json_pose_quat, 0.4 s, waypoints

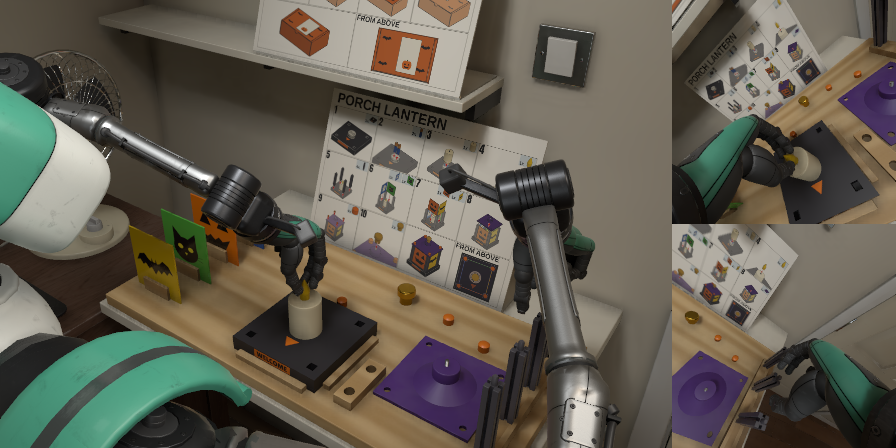R 579 -304 1042, -1 1 -100, 100 -3 -1, 40, tips 15 19 124, 24 74 125, 6 74 125, -10 40 66, -22 39 60. L 503 10 967, 5 0 -100, -100 2 -5, 9, tips 15 -34 124, 24 -58 125, 7 -59 125, -10 -43 56, -22 -42 51. Base. Camera -119 -508 1556, 69 51 -52, 59 -81 0
{"right": {"position": [0.579, -0.304, 1.042], "rotation": [0.005, -0.717, -0.697, 0.000], "gripper": 0.040, "thumb": [0.015, 0.019, 0.124], "index": [0.024, 0.074, 0.125], "middle": [0.006, 0.074, 0.125], "ring": [-0.010, 0.040, 0.066], "little": [-0.022, 0.039, 0.060]}, "left": {"position": [0.503, 0.010, 0.967], "rotation": [0.017, -0.701, 0.713, -0.015], "gripper": 0.009, "thumb": [0.015, -0.034, 0.124], "index": [0.024, -0.058, 0.125], "middle": [0.007, -0.059, 0.125], "ring": [-0.010, -0.043, 0.056], "little": [-0.022, -0.042, 0.051]}, "base": [0.000, 0.000, 0.000]}

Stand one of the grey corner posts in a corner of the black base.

{"right": {"position": [0.667, -0.316, 1.032], "rotation": [-0.004, -0.710, -0.704, -0.006], "gripper": 0.039, "little": [-0.021, 0.039, 0.060]}, "left": {"position": [0.504, 0.014, 1.010], "gripper": 0.040, "thumb": [0.015, -0.019, 0.124], "index": [0.024, -0.075, 0.125], "middle": [0.007, -0.074, 0.125], "ring": [-0.010, -0.041, 0.065], "little": [-0.021, -0.038, 0.056]}}
